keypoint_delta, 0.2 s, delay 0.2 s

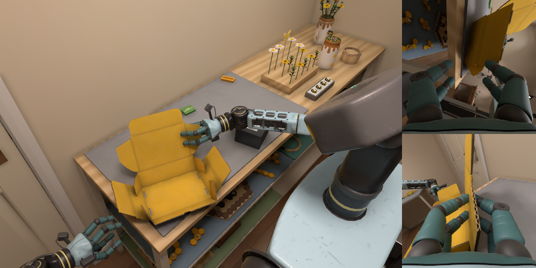R -57 708 731, -92 13 -36, -29 36 88, 0, tips 19 -4 129, 19 7 130, -19 7 130, -19 -5 131. L -258 785 412, 64 30 71, 14 -95 28, 54, tips 19 35 131, 19 -35 131, -19 -35 131, -19 35 131. Base. Camera 846, 0 69 73, 100 0 0

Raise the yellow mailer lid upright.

R513497472509498481501488490t500525482i500460465m500461466r500541463 L500500500501496502500504499i500500500m500499500r500501500 B500500500
